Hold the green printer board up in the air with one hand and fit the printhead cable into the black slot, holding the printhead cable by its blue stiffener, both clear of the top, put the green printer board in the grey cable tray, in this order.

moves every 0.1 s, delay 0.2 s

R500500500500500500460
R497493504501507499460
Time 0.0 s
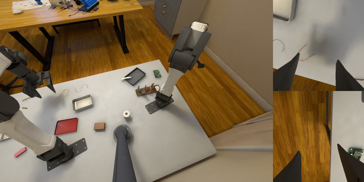C560 R584635367500600498412499453075 L372637320501600500412501452075

R491483509502518498460
R481474519505530497480
R467466530507539495500
R451467537508545496500
R435475536507549498500
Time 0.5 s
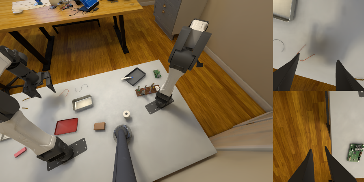C560 R581630371502600502406503465026 L372637320501600500412501452075

R422485530505552501500
R414492523504554503500
R410500517503556504500
R409508513502557504500
R410513509501558504500
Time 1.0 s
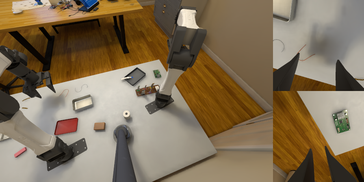C560 R558624382505599509400504507026 L372637320501600500412501452075

R410516506501558504500
R412518502501558505500
R413516500503558505500
R416516499505557505500
R418518498506556505500
